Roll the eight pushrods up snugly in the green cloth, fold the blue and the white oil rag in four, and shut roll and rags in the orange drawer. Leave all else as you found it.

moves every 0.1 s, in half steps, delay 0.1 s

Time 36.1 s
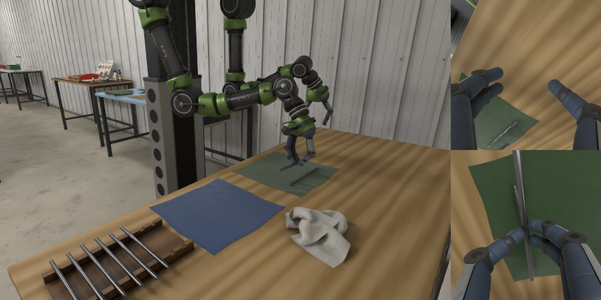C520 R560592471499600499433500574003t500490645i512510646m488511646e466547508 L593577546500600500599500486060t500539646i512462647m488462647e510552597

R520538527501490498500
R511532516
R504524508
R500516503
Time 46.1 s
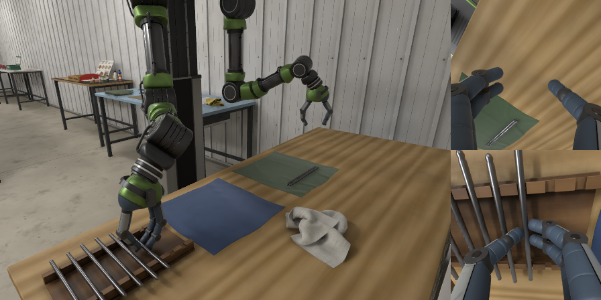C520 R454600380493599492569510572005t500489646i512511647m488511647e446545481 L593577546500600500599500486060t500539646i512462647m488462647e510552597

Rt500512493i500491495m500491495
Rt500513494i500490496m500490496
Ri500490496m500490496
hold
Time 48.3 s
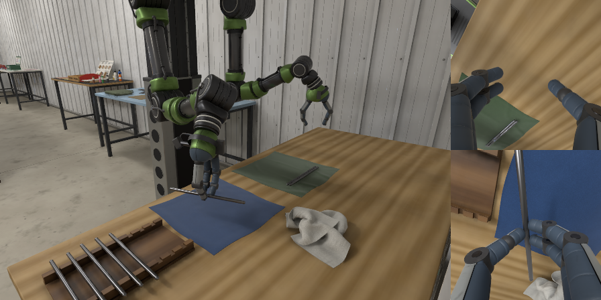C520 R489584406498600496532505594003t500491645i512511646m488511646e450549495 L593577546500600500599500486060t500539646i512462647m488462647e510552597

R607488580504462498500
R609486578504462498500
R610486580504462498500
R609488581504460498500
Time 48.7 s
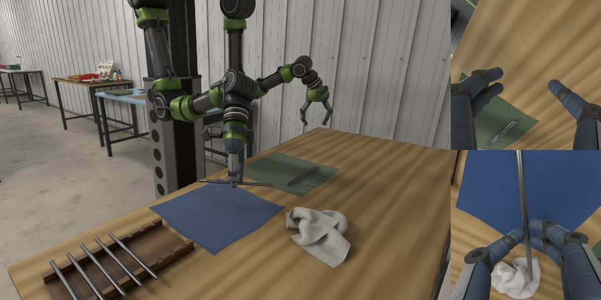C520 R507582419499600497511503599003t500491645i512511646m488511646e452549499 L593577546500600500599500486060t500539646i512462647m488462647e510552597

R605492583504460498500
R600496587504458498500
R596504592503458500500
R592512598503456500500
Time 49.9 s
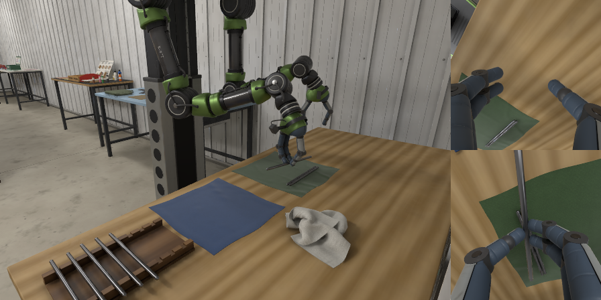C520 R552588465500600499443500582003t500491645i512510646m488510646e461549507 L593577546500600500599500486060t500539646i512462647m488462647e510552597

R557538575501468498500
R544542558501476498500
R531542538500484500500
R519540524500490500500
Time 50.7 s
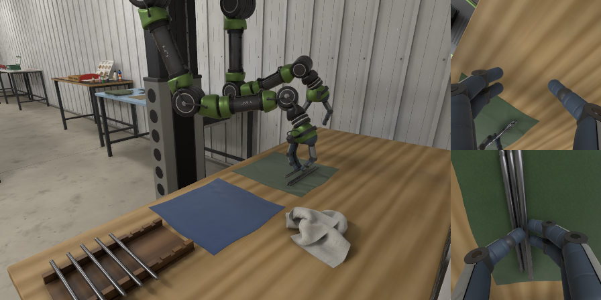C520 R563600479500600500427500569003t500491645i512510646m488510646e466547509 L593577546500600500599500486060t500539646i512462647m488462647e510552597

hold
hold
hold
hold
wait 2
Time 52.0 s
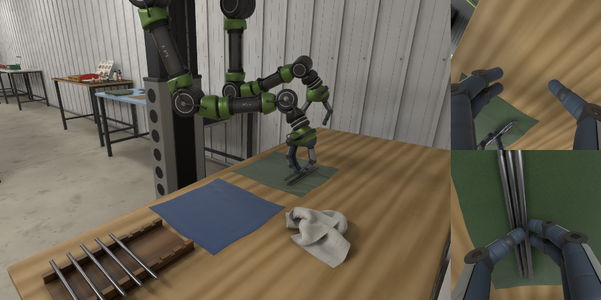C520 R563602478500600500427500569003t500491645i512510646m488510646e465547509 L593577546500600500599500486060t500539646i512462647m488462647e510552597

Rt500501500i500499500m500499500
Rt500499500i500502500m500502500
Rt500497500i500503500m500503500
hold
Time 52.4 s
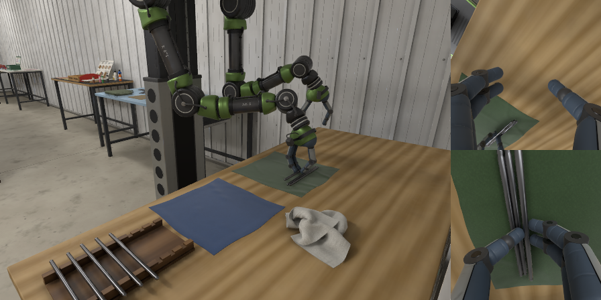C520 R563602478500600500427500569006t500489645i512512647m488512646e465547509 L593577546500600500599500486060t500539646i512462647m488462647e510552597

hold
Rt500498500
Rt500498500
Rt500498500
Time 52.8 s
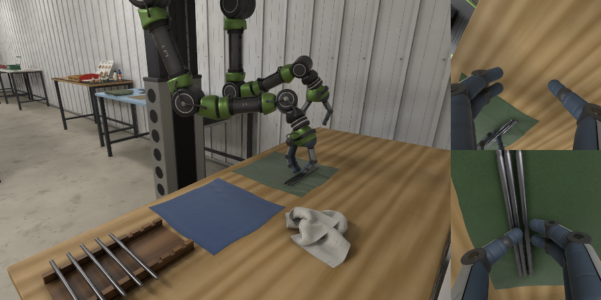C520 R563602478500600500427500569010t500487645i512514646m488514646e465547509 L593577546500600500599500486060t500539646i512462647m488462647e510552597

hold
Rt500499500
Rm500501500
hold
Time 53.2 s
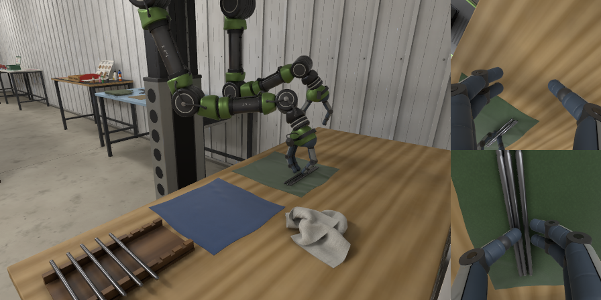C520 R563602478500600500427500569012t500485645i512514646m488514646e465547509 L593577546500600500599500486060t500539646i512462647m488462647e510552597

Ri500501500
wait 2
R497492500
R498486499
R496474495
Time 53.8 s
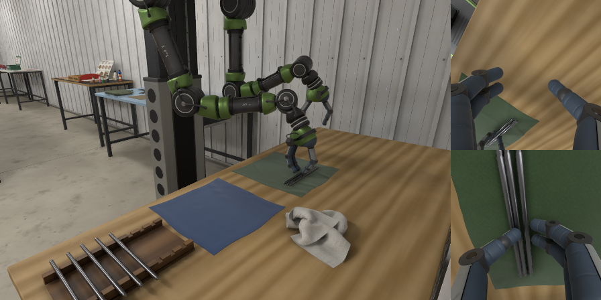C520 R563602478500600500427500569013t500485645i512515646m488515646e465547509 L593577546500600500599500486060t500539646i512462647m488462647e510552597

R493466490500504500500
R483456472501508498500
R473450452501514498500
R460450430500522500500
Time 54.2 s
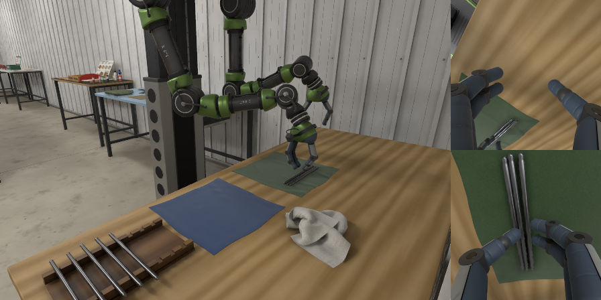C520 R562598477500600500428500569013t500485645i512515646m488515646e465547509 L593577546500600500599500486060t500539646i512462647m488462647e510552597

R447454413500530500500
R435462407500536500500
R426468405500540500500
R418474406500544500500
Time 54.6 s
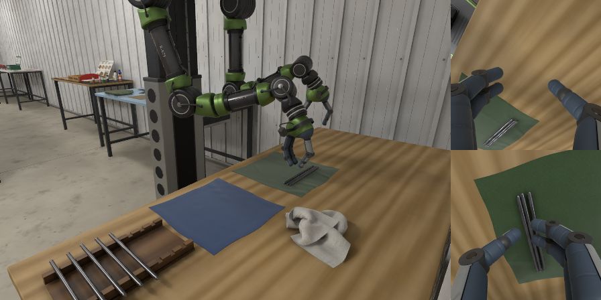C520 R555590464500600500439500579013t500485645i512515646m488515646e463548506 L593577546500600500599500486060t500539646i512462647m488462647e510552597

R415478407499546502500
R412482407499546502500
R412484407499546502500
R409484407499546502500
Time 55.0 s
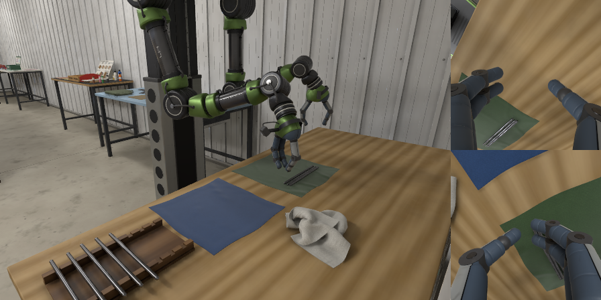C520 R542586449501600500461500592013t500485645i512515646m488515646e459549504 L593577546500600500599500486060t500539646i512462647m488462647e510552597

R411484409500548500500
R409486412499546502500
R406490412497544500500
R403494416497542500500
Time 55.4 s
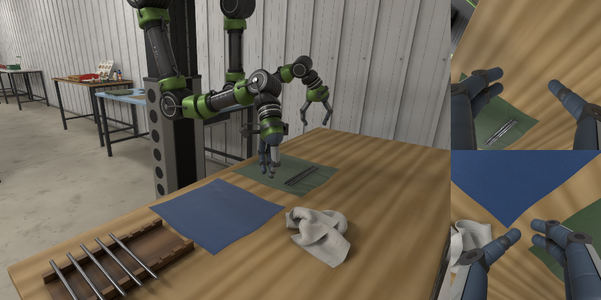C520 R529584436500600500482500598013t500485645i512515646m488515646e457549501 L593577546500600500599500486060t500539646i512462647m488462647e510552597

R399500418496538502500
R397504421496536502500
R394506421496536502500
R393508423496536502500
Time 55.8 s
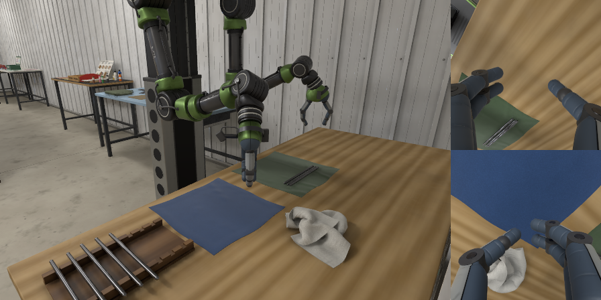C520 R512584420500600499508501600013t500485645i512515646m488515646e454549498 L593577546500600500599500486060t500539646i512462647m488462647e510552597

R393508423496536502500
R393508423495534504500
R393508423493534502500
R393508423493534502500
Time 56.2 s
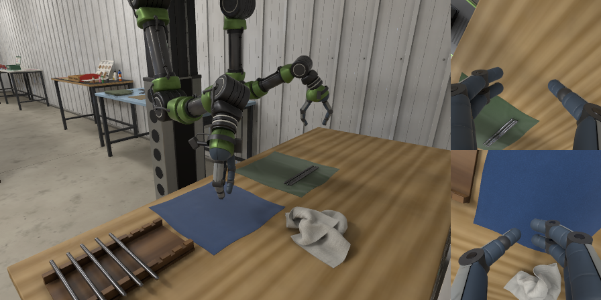C520 R497585409499600498525502597013t500485645i512515646m488515646e451549495 L593577546500600500599500486060t500539646i512462647m488462647e510552597

R395508424494534501500
R395508424496534502500
R395508424496534502500
R396508425495534504500
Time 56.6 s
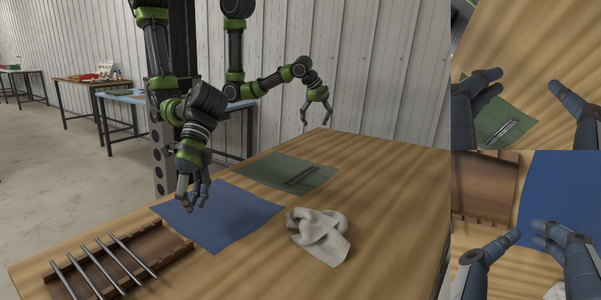C520 R478587395498600495545505589013t500485645i512515646m488515646e450548489 L593577546500600500599500486060t500539646i512462647m488462647e510552597

R399512428495532504500
R406518432496528502500
R417526438496524502500
R431532449496520502500
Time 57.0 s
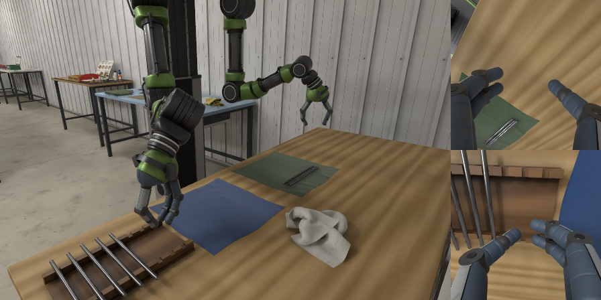C520 R462589382495600494560508579013t500485645i512515646m488515646e448545481 L593577546500600500599500486060t500539646i512462647m488462647e510552597

R444532458496514502500
R460528470496510502500
R474520481
R486512492
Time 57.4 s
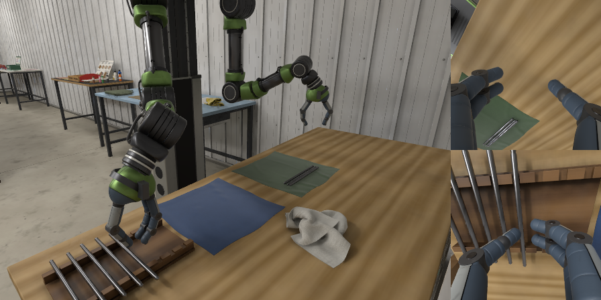C520 R452594374494600493567509573013t500485645i512515646m488515646e446543475 L593577546500600500599500486060t500539646i512462647m488462647e510552597

hold
hold
hold
hold
hold
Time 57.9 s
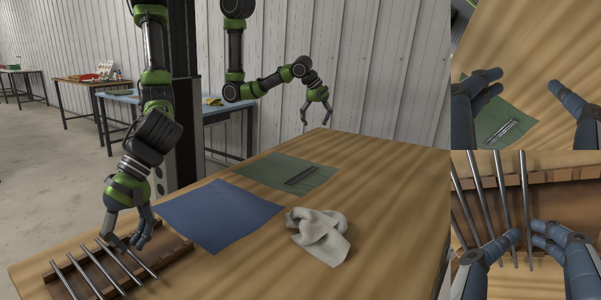C520 R450596373493599492568510572013t500485645i512515646m488515646e446542475 L593577546500600500599500486060t500539646i512462647m488462647e510552597

hold
R500498503
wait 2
R500502503
R500506503
R499514504
R499520504
R499522504
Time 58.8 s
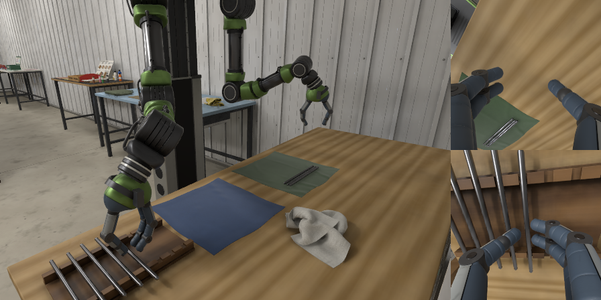C520 R450597373493599492568510572013t500485645i512515646m488515646e446542475 L593577546500600500599500486060t500539646i512462647m488462647e510552597

R500518503
R500510503
hold
hold
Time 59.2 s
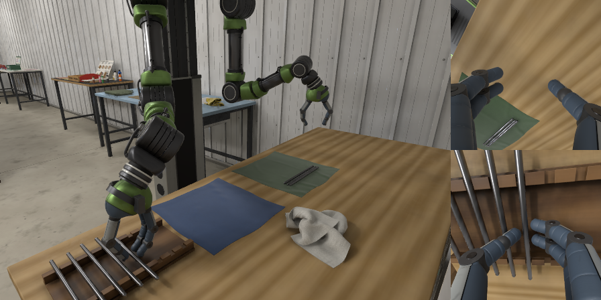C520 R450600373493599492568510572013t500485645i512515646m488515646e446542475 L593577546500600500599500486060t500539646i512462647m488462647e510552597

hold
hold
Rt500505500i500495500m500496500
hold
Rm500496500
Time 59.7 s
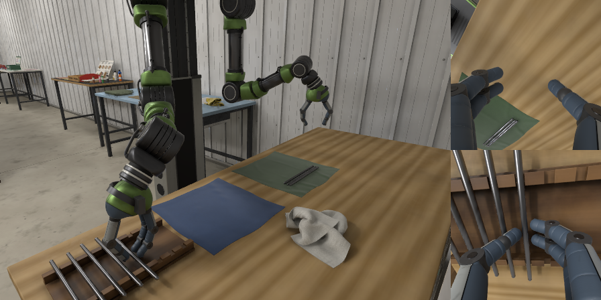C520 R450601374493599492568510572009t500487645i512513647m488513646e446542475 L593577546500600500599500486060t500539646i512462647m488462647e510552597

Ri500495500m500496500
Rt500499500i500501500m500495500
Rt500503499i500498499m500498499
Rt500509496i500495497m500496497
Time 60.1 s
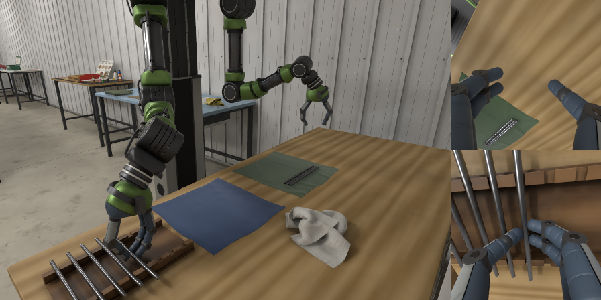C520 R450601374493599492568510572006t500487646i512511647m488510647e446542475 L593577546500600500599500486060t500539646i512462647m488462647e510552597

Rt500514494i500491496m500493496
Rt500513494i500490496m500492496
hold
Rm500491497
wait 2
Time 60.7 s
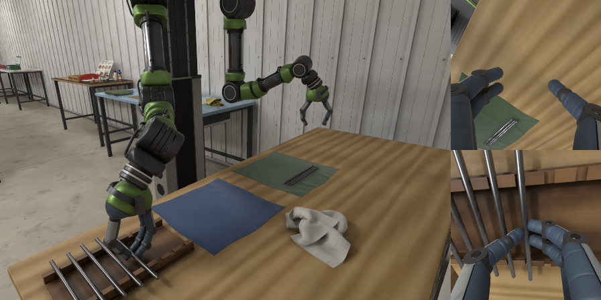C520 R450601374493599492568510572003t500490645i512510646m488510646e446542475 L593577546500600500599500486060t500539646i512462647m488462647e510552597

R500494503
R500488503
R502478504
R505468506
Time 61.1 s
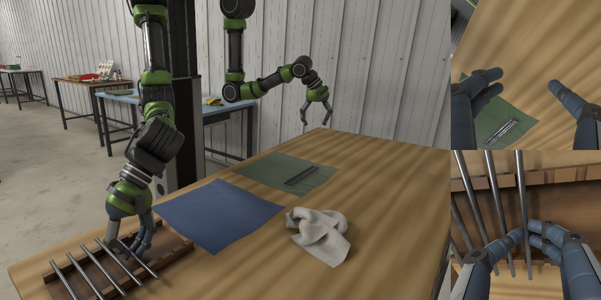C520 R450600374493599492568510572003t500490645i512510646m488510646e446542475 L593577546500600500599500486060t500539646i512462647m488462647e510552597

R515454516503496500500
R530446527504490498500
R551442543504482498500
R568444556505476496500
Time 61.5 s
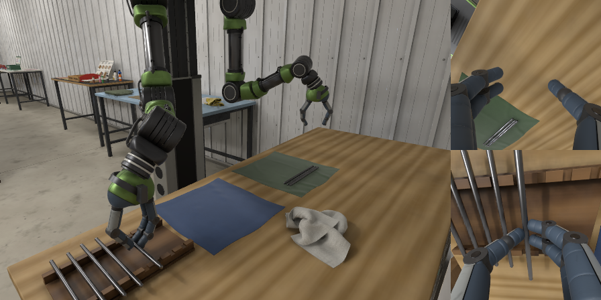C520 R452594375494600493567509574003t500490645i512510646m488510646e447543476 L593577546500600500599500486060t500539646i512462647m488462647e510552597

R584454568504472498500
R593466577504468498500
R599476581504466498500
R602484584504464498500
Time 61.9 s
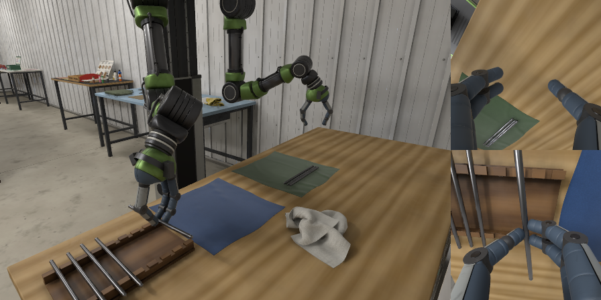C520 R465587385496600494556507583003t500490645i512510646m488510646e448546483 L593577546500600500599500486060t500539646i512462647m488462647e510552597

R605486583504464498500
R605488583504464498500
R603488582504466498500
R603488582504466498500
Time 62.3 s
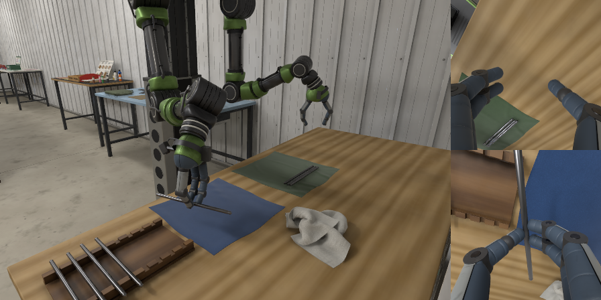C520 R479585396497600495540505591003t500490645i512510646m488510646e450548491 L593577546500600500599500486060t500539646i512462647m488462647e510552597

R602488584504466498500
R605486583504464498500
R605486583504464498500
R604488585504464498500
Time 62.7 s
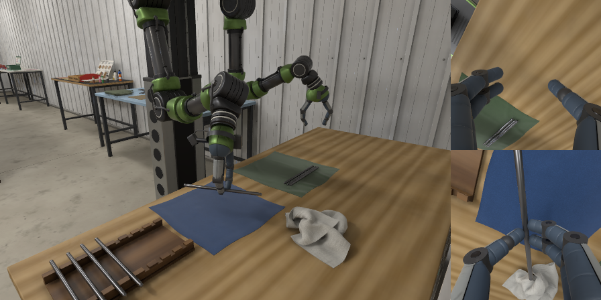C520 R496583409499600497522504597003t500490645i512510646m488510646e452549496 L593577546500600500599500486060t500539646i512462647m488462647e510552597

R602490584504464498500
R601490585504464498500
R598494586503464500500
R595498590503462500500
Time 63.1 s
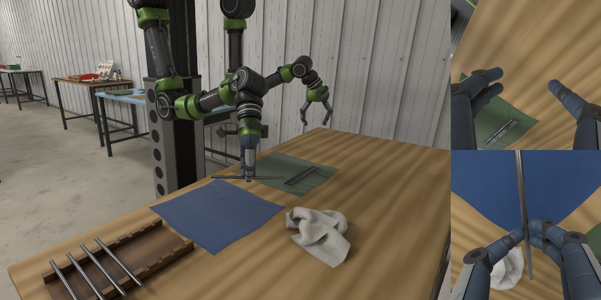C520 R516581424499600499500501600003t500490645i512510646m488510646e455549499 L593577546500600500599500486060t500539646i512462647m488462647e510552597

R588506596503460500500t500510496m500490496
R585512601501458498500
R580518604501456498500
R578522606501456498500
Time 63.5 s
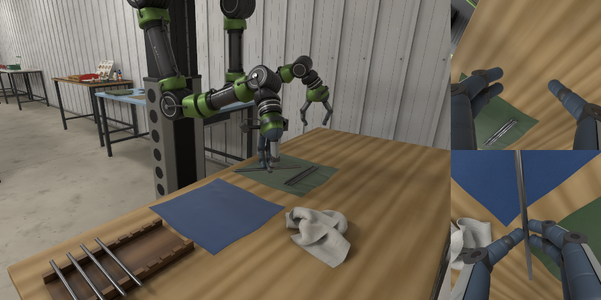C520 R531582439499600500478500598003t500490645i512510646m488510646e457549502 L593577546500600500599500486060t500539646i512462647m488462647e510552597

R577524607501456498500
R576524606501456498500
R576524606501456498500
R575524603501456498500
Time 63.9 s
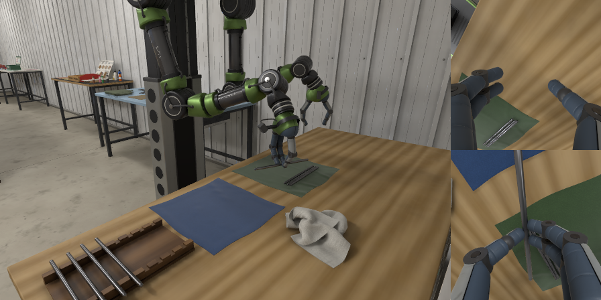C520 R544586456500600500455500589003t500490645i512510646m488510646e459549506 L593577546500600500599500486060t500539646i512462647m488462647e510552597

R570528597501460498500
R564532588501464498500
R552538571501472498500
R539542554500478500500
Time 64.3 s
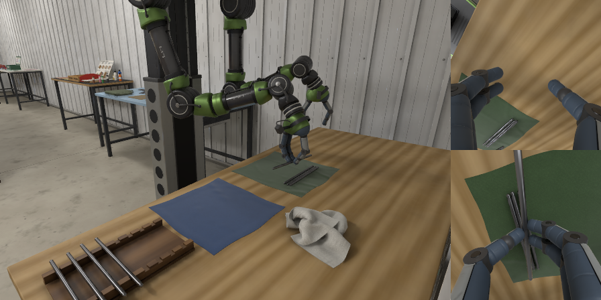C520 R556590472500600500436500576003t500490645i512510646m488510646e462548508 L593577546500600500599500486060t500539646i512462647m488462647e510552597

R527542538500484500500
R516540525
R508534513
R502528507501498498500
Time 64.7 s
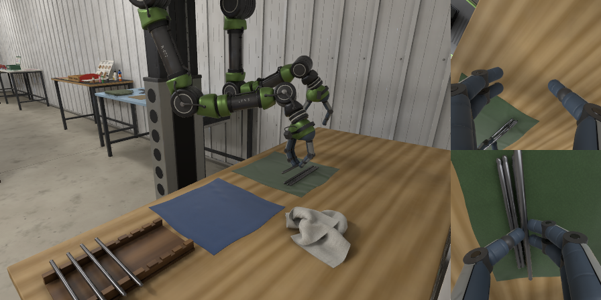C520 R561597479499600500428500569003t500490645i512510646m488510646e464548510 L593577546500600500599500486060t500539646i512462647m488462647e510552597

R499520502
R499514502
R498506499
hold
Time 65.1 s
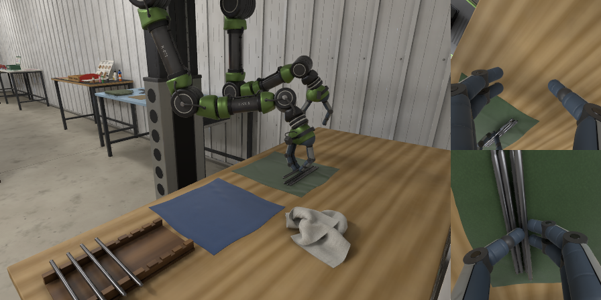C520 R562601480500600500427500569003t500490645i512510646m488510646e464548510 L593577546500600500599500486060t500539646i512462647m488462647e510552597

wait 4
R496498499
hold
hold
hold
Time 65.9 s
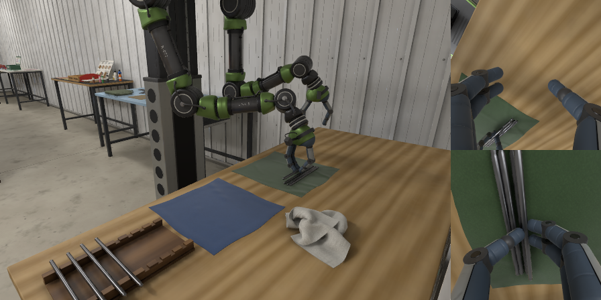C520 R562602480500600500427500569003t500490645i512510646m488510646e464548510 L593577546500600500599500486060t500539646i512462647m488462647e510552597

Rt500508497i500493498m500493497
Rt500503499i500498499m500497499
Rt500499500i500501500m500501500
Rt500498500i500502500m500502500
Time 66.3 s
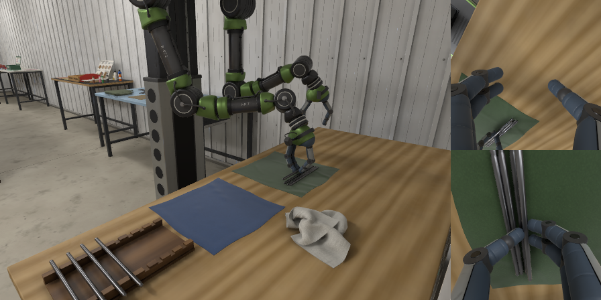C520 R562602480500600500427500569004t500489645i512511647m488510646e464548510 L593577546500600500599500486060t500539646i512462647m488462647e510552597

Rt500497500i500503500m500503500
hold
Rt500498500m500502500
Rt500498500m500502500
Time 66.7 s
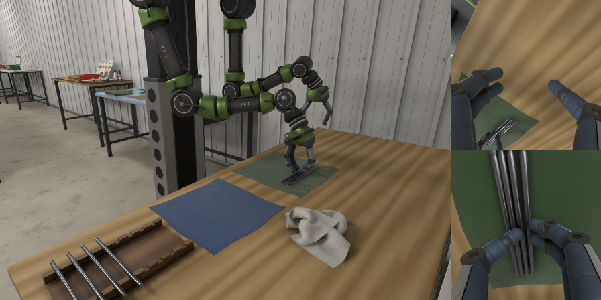C520 R562602480500600500427500569010t500486645i512513647m488513646e464548510 L593577546500600500599500486060t500539646i512462647m488462647e510552597

hold
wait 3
R497494500
R498486499i500501500
R496474495500502500500
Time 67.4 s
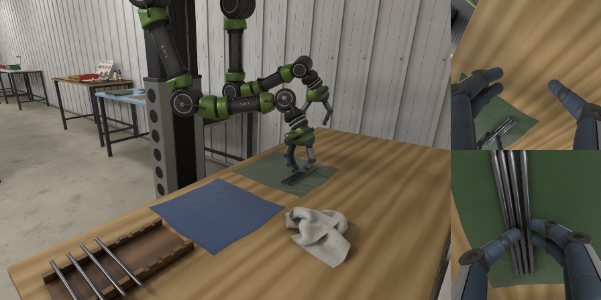C520 R562601480500600500427500569012t500485645i512514647m488514646e464548510 L593577546500600500599500486060t500539646i512462647m488462647e510552597

R494462485500504500500
R483454465500510500500
R473450442500516500500
R461452421500524500500
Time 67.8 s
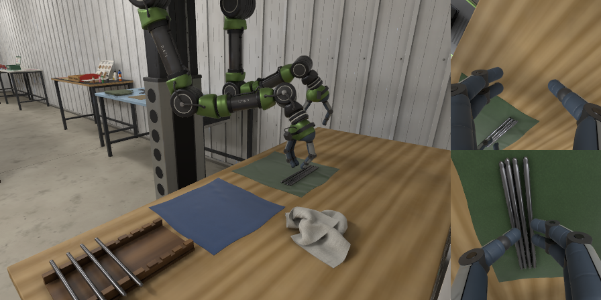C520 R560596476500600500429500571013t500485645i512515647m488514646e464548509 L593577546500600500599500486060t500539646i512462647m488462647e510552597

R449454405500530500500
R435462399500538500500
R424470398500542500500
R414476401499546502500
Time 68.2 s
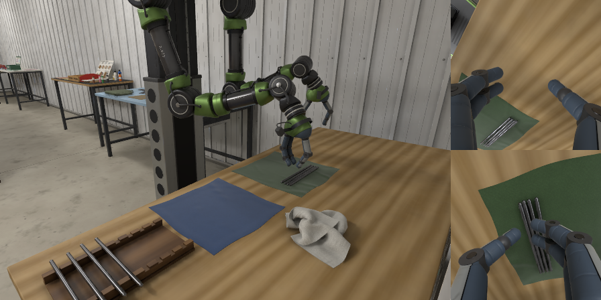C520 R553589462500600501443500582013t500485645i512515647m488514646e463548506 L593577546500600500599500486060t500539646i512462647m488462647e510552597

R410480403499548502500
R407482403499548502500
R409482405497548500500
R409482405497548500500
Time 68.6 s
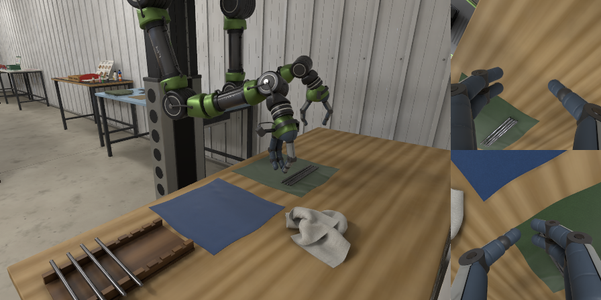C520 R538586446500600501466499594013t500485645i512515647m488514646e459549503 L593577546500600500599500486060t500539646i512462647m488462647e510552597

R406484405499548502500
R402488407499546502500
R400492410499544502500
R396496415497540500500
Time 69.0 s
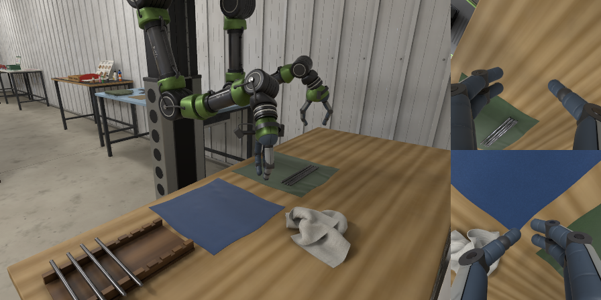C520 R524583430500600500492500600013t500485645i512515647m488514646e457549500 L593577546500600500599500486060t500539646i512462647m488462647e510552597

R392502417496536502500
R391504419496534502500
R388506419496534502500
R388508419496534502500
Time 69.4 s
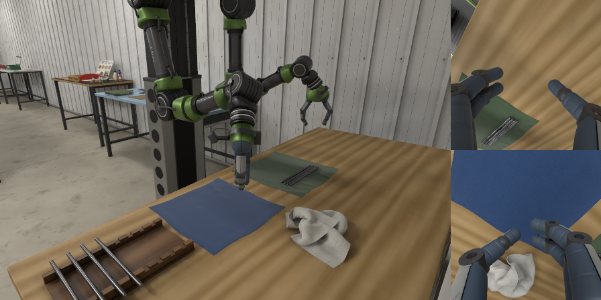C520 R507584416500600499512501599013t500485645i512515647m488514646e453549498 L593577546500600500599500486060t500539646i512462647m488462647e510552597

R390508420493534502500
R390508420493532502500
R390506420493532502500
R388506419496532502500
